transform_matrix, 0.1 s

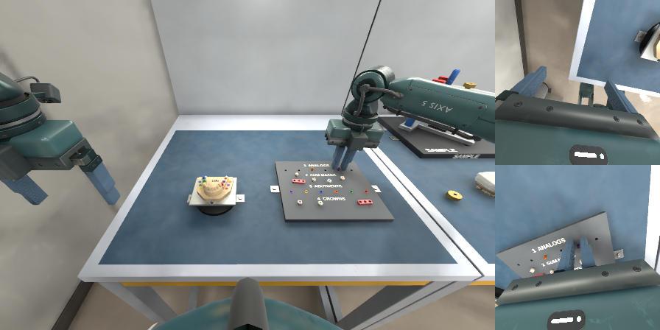R 505 -249 27, -1 0 -100, -13 -99 0, 13. L 311 277 124, 0 0 -100, 0 -100 0, 110. Base. Head 0 40. Camera 114 0 352, 77 0 -64, 0 -100 0
right matrix: 0.991 -0.134 -0.006 0.505 -0.134 -0.991 0.003 -0.249 -0.007 -0.002 -1.000 0.027; gripper: 0.013
left matrix: 1.000 0.000 0.000 0.311 0.000 -1.000 0.000 0.277 0.000 0.000 -1.000 0.124; gripper: 0.110
base: 0.000 0.000 0.000
head: 0.001 0.697

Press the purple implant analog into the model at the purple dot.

right matrix: 0.991 -0.134 -0.015 0.505 -0.134 -0.991 0.003 -0.249 -0.016 -0.001 -1.000 0.027; gripper: 0.000
